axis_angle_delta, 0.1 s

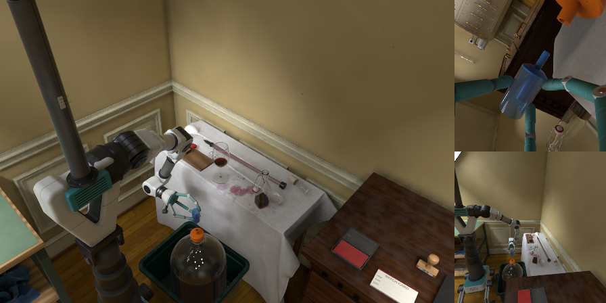R -13 -468 693, -100 -5 -6, 5 -100 -1, 40, tips 0 -32 199, 20 12 198, -20 12 198. Base. Camera -787 329 1992, 47 -61 -64, -79 -62 2

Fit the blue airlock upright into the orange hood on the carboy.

position: 0.0 0.0 -2.8; rotation: -0.40 -0.49 0.77 0.3; gripper: 2.5; thumb: 0.0 1.9 -0.4; index: -0.6 -1.5 -0.3; middle: 0.4 -1.2 -0.2
base: 0.0 0.0 0.0
